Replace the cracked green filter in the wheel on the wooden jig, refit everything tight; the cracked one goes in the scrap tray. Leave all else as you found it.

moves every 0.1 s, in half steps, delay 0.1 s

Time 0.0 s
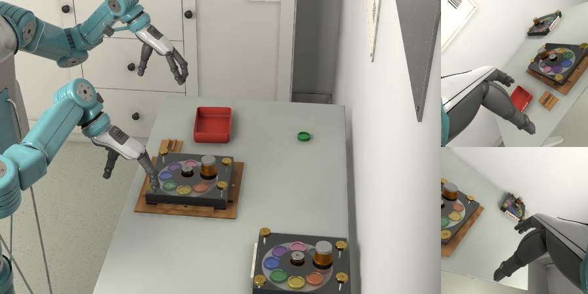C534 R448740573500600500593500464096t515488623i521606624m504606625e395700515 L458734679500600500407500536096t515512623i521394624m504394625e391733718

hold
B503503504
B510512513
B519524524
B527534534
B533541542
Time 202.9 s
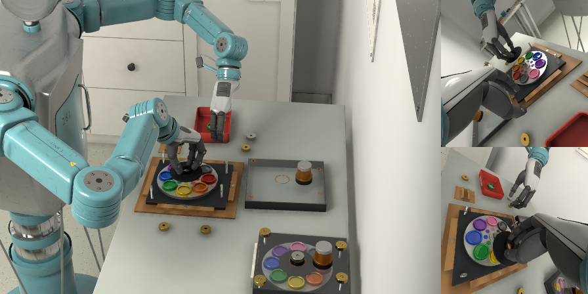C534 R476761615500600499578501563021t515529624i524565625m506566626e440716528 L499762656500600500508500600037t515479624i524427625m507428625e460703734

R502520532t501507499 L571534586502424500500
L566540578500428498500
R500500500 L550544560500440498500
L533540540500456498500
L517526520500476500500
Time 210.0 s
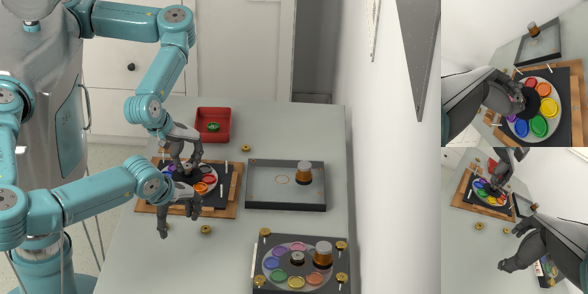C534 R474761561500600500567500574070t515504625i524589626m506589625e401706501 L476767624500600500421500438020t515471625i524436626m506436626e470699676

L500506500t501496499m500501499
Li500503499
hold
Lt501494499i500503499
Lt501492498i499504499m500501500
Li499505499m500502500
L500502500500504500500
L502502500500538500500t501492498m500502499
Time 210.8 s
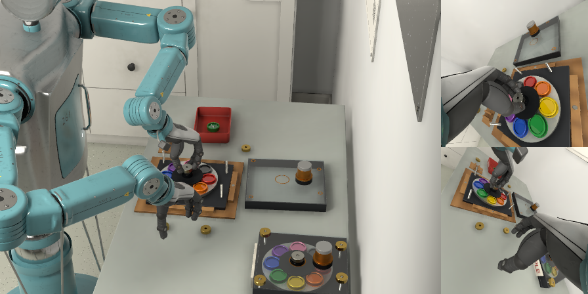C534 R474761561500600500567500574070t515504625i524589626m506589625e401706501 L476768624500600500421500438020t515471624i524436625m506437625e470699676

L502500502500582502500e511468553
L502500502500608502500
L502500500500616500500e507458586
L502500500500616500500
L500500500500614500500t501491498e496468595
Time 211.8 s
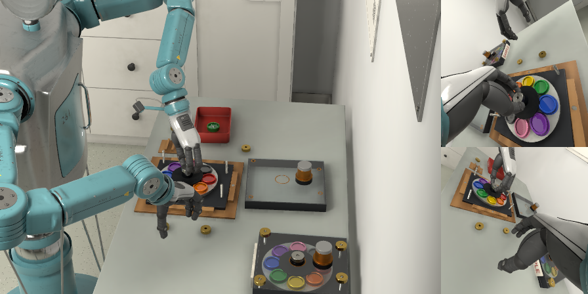C534 R474761561500600500567500574070t515504625i524589626m506589625e401705501 L476768624500600501452499588019t515470624i524436626m507437625e469683707

L500500500498538500500
L500500500500522500500
L500500500500518500500t500495499i499505499m500501500
L498502498500518500500
L500500498500518500500
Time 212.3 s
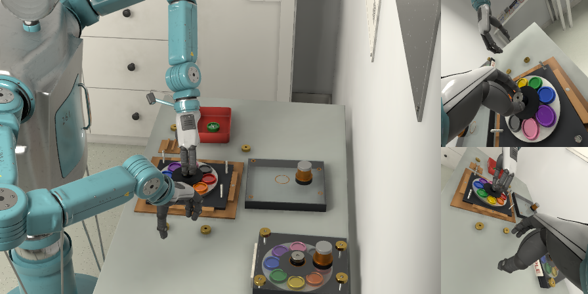C534 R474761561500600500567500574070t515504625i524589626m506589625e401706501 L476768624500600500482500598020t515471624i524435626m507436625e467671700

L504498498498516498500
L502500498500516500500e493486475
L500500500500518500500
L500500500502530502500i500503499e501502492
L500500500502556502500t500495499i500503499e509520493
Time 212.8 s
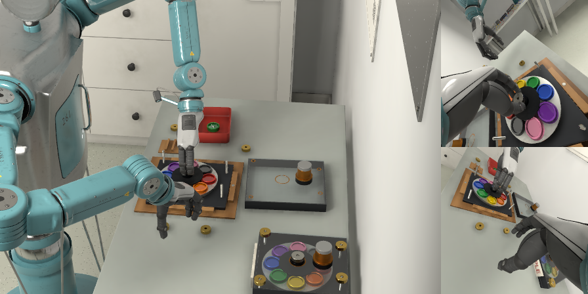C534 R474761561500600500567500574070t515504625i524589626m506589625e401706501 L476768624501600499498501600020t515472625i524436626m506437625e465665692

L498500498500582500500e518540496
L498500498500602500500e524560497
L498500498500610500500e525580491
L498502500500612500500e526598479
L500500500500614498500e517598462
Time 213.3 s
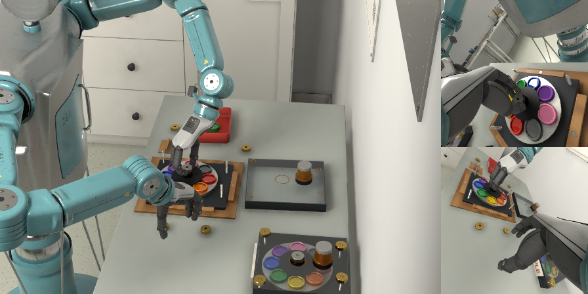C534 R474762561500600500567500574070t515504625i524589626m506589625e401706501 L476768624500600499571500570021t515472625i524436625m506437625e469677690

L500500500500614498500e506588439
L500502500502616500500t500494498e492568420
L498502500502616500500e485558417
L498500500500616500500e483556428
L498500500500616500500t500492498i499505499m500503499e481552444
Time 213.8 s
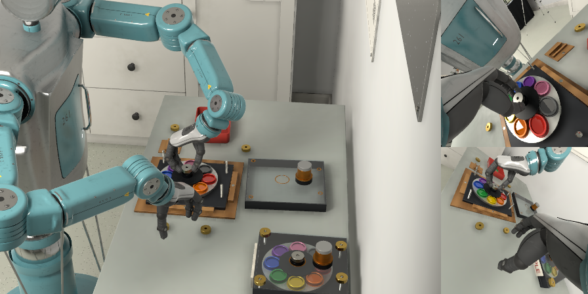C534 R474761561500600500567500574070t515504625i524589626m506589625e401706501 L476768624500600499597500474021t515471624i524436626m507436625e470698675

L498500500502602500500t500488497i499507498m500504498e483536458
L498500500502560500500e491500475
L498500500500522500500e496468484
Le496454484
Le494454483
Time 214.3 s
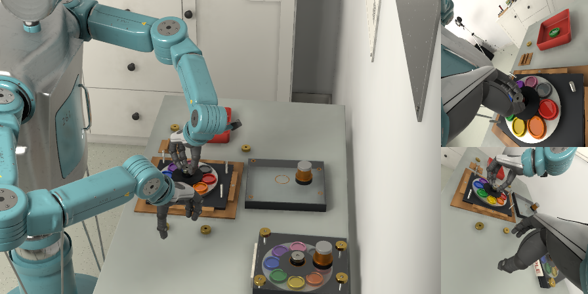C534 R474761561500600500567500574070t515504625i524589626m506589625e401706501 L476768624499600500567500425019t515471624i524437625m507437624e467702665

Le492458481
L500500500t501489497e489462477
Lt500495499i500502500m500501500e490472485
L500500500500496500500t500501500i500499500m500499500
L500500500500466500500m500499500e513524525
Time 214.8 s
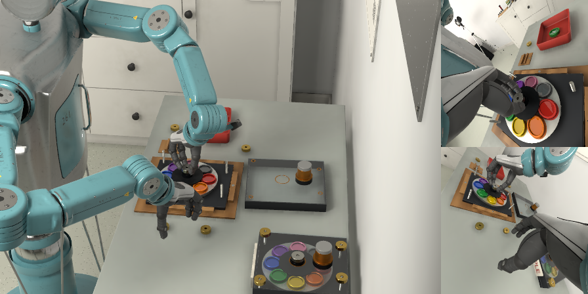C534 R474761561500600500567500574070t515504625i524589626m506589625e401706501 L476768624499600500567500426020t515472624i524436626m507437625e465692661

L500498500500424498500t500502500i500498500m500498500e528550561
L500498502500394500500t500502500i500498500m500497500e533554587
L502498504500386500500t500504500i500496500m500496500
L500500502500384500500
L500500500500384500500t500501500m500498500
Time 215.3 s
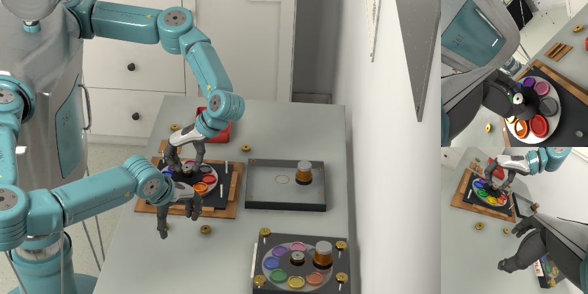C534 R474762561500600500567500574070t515504625i524589626m506589625e401706501 L476768624500600500599500483027t515475624i524433625m507434625e470700676

L500500500498384500500m500498500
L500500500498384500500
L500498500498386500500m500499501
L500500500498388500500e489438570
L500500500498394500500
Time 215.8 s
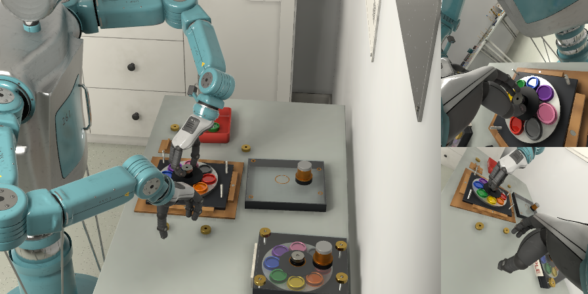C534 R474761561500600500567500574070t515504625i524589626m506589625e401706501 L476768624501600501557499582031t515476624i524431625m507430625e472695702

L498500498498402500500
L498498498498426500500
L500498500498458500500
L500498502500478500500
L500500502500484500500
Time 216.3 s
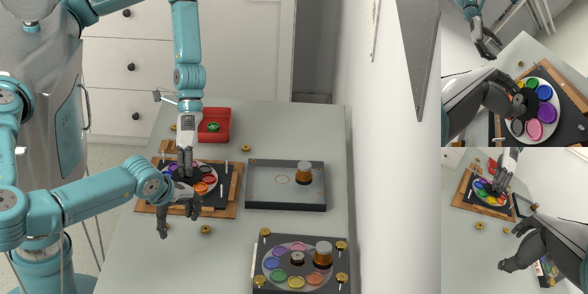C534 R474761561500600500567500574070t515504625i524589626m506589625e401706501 L476768624501600500495500600031t515476624i524431625m507430626e467670698

L500498498500484500500
L499498496498486500500e491482477
L500500498500486500500e497494488
L502502502500484500500
L502502502502482500500e498494496
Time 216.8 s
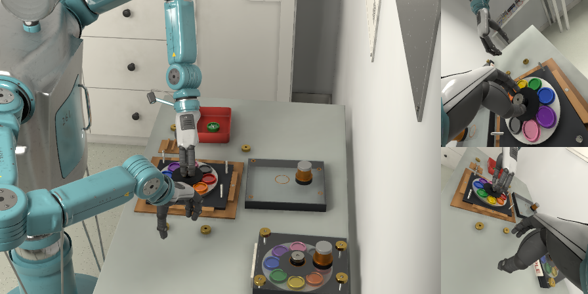C534 R474761561500600500567500574070t515504625i524589626m506589625e401706501 L476768624500600500482500598031t515476624i524431625m507430626e464664691

L500502502502484500500
L498500500500484500500
L500500500498464500500
L500500498498436500500e490486471
L500500498500414500500e499502476
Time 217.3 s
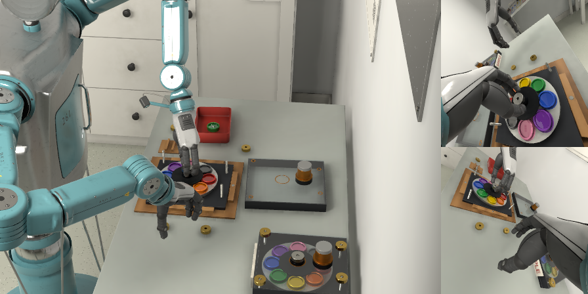C534 R474761561500600500567500574070t515504625i524589626m506589625e401706501 L476768624500600500458500591031t515476624i524431625m507430626e463662689

L500500500500402500500e515530490
L500502502500396500500e530564496
L502500502500392500500e538592495
L500500502502388502500e537616487
L501500504502384500500t500499500i499502500m500502500e527622472
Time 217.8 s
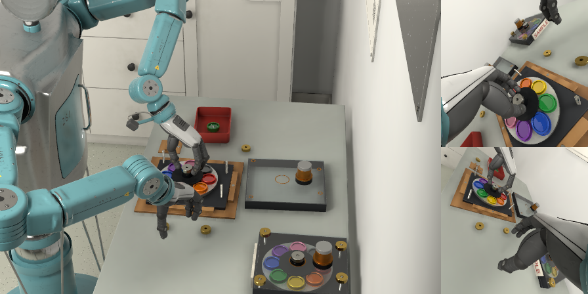C534 R474762561500600500567500574070t515504625i524589626m506589625e401706501 L476768623500600499403500523031t515476624i524431625m507430626e468673685

L501502504502384500500t501497500
L502504500500386498500t500499500i500501500e497582442
L502502498502418498500t500495500i500504500m500505500e495562460
L500502502t500498500i500501500m500502500
Lt501493498i500503499m500503498
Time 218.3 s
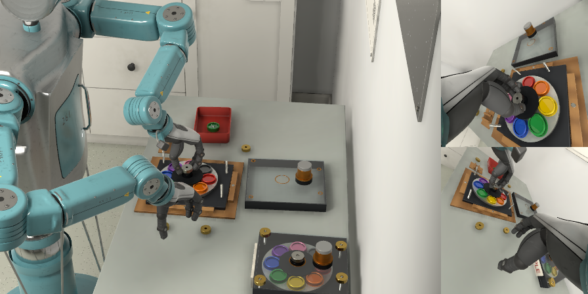C534 R474762561500600500567500574070t515504625i524589626m506589625e401706501 L476768624499600500421500439024t515473624i524434626m507434626e470697675

Lt501490497i499505498m499504497
Lt501488497i499506498m499505498
L502500500i499506499
Lt501489497i499506499m500504499
Lt501488497i499507499m500505499e501508504
Lt501487496i499507498e501530510
Lt501486496i499508498e502548516
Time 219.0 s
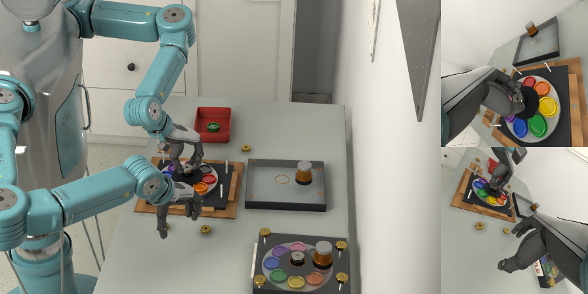C534 R474761561500600500567500574070t515504625i524589626m506589625e401706501 L476768624500600501420500440019t515470624i523435625m506437624e470698675

Lm500505498e500556516
Le498552512
hold
hold
L500500500500508500500
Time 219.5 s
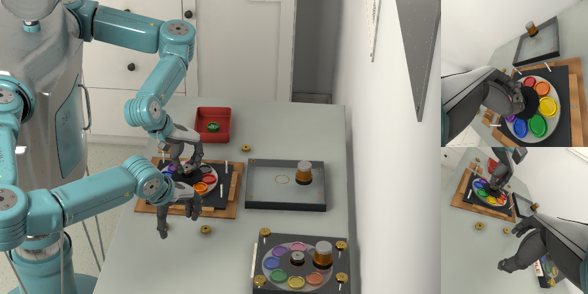C534 R474761561500600500567500574070t515504625i524589626m506589625e401706501 L476768624500600501420500440019t515471624i524436625m506437624e470710678

L500500500498544500500e509462525
L502500500498586500500t500487497i499507498m500504499
L500500500500610500500
L500500500500616500500
L500500500500616502500t501488497i499506498m500503499
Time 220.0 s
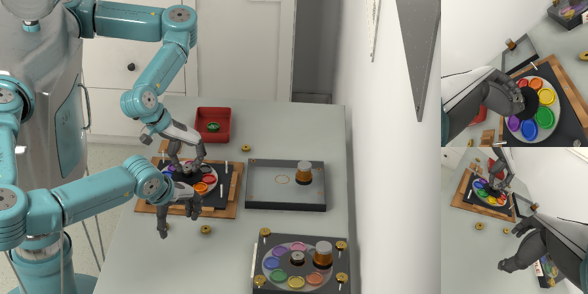C534 R474761561500600500567500574070t515504625i524589626m506589625e401706501 L476768624500600500401500486019t515471624i524436625m506437625e472702688

L500500500500614502500t501490497i499505498e494468598
L500502500500608500500m500502499
L500502500500604500500t501491498i500505499e488462562
L498502500500598502500t501489497m500503499
L498502500498590502500t501486496i499507498m500505498e491440507
